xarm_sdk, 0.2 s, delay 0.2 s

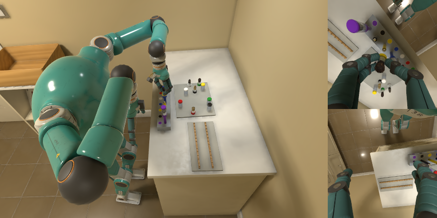R 278 -142 1078, 0 0 -100, 0 100 0, 126, tips 0 -75 146, 12 74 147, -12 74 147. L 345 148 985, 6 -3 -100, -77 64 -7, 9, tips 0 13 145, 12 -13 146, -12 -13 147. Base. Camera 468 -575 1670, -12 65 -75, 99 10 -7
right.set_servo_cartesian([277.6, -142.4, 1078.2, -179.9, -0.2, -180.0])
right.set_gripper_position(850)
right.move_thumb(0.0, -74.9, 145.6)
right.move_index(11.5, 73.6, 146.7)
right.move_middle(-11.5, 73.6, 146.7)
left.set_servo_cartesian([344.7, 147.8, 984.9, -176.2, 0.6, -129.6])
left.set_gripper_position(63)
left.move_thumb(0.0, 13.2, 144.6)
left.move_index(11.5, -13.3, 146.5)
left.move_middle(-11.5, -13.1, 146.5)
base.move(0.0, 0.0, 0.0)

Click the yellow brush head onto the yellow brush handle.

right.set_servo_cartesian([278.1, -142.3, 1078.6, -179.9, -0.2, -180.0])
left.set_servo_cartesian([338.5, 146.6, 955.8, -175.9, 0.2, -127.2])
left.set_gripper_position(0)
left.move_thumb(0.0, -3.8, 136.5)
left.move_index(11.5, 0.9, 140.3)
left.move_middle(-11.5, 1.9, 140.5)
base.move(0.0, -0.2, 0.0)
